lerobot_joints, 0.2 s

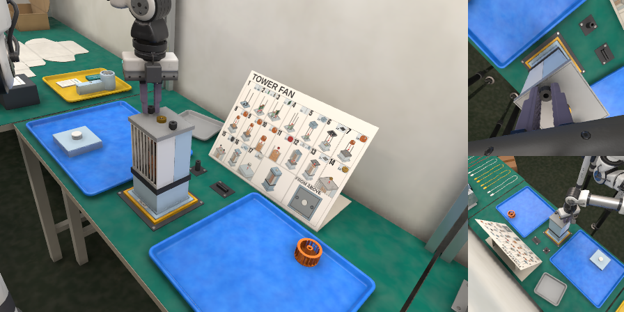R joints -61 109 84 139 74 80 -131, 546 -60 253, 1 1 -100, 80 -61 0, 16. Torso joints 681. Base. Camera 36 -550 607, 74 38 -56, 52 -84 13
{"j1.pos": -60.8, "j2.pos": 108.7, "j3.pos": 84.0, "j4.pos": 139.2, "j5.pos": 73.6, "j6.pos": 80.0, "j7.pos": -130.7, "grip.pos": 14, "t1.pos": 681.1, "forward.pos": 0.0, "left.pos": 0.0, "turn_left.pos": 0.0}

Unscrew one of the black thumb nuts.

{"j1.pos": -61.1, "j2.pos": 109.8, "j3.pos": 84.5, "j4.pos": 139.1, "j5.pos": 73.2, "j6.pos": 78.6, "j7.pos": -156.6, "grip.pos": 23, "t1.pos": 680.9, "forward.pos": -0.1, "left.pos": 0.1, "turn_left.pos": 0.0}
